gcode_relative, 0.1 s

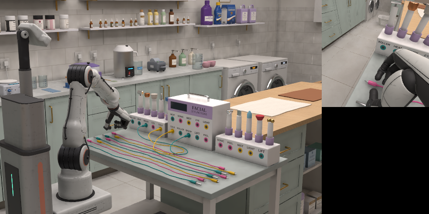R 588 382 37, -6 42 -90, 100 2 -6, 13, tips 24 42 155, 25 91 156, 9 62 105, -14 57 94, -30 56 84. Base. Camera -1011 -1598 746, 69 69 -22, 70 -71 0

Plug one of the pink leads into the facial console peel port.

G91 G1 X1.9 Y0.2 Z-2.4 A0.0 B0.0 C0.0 S12.1
M100 (thumb) -0.1 1.6 0.2
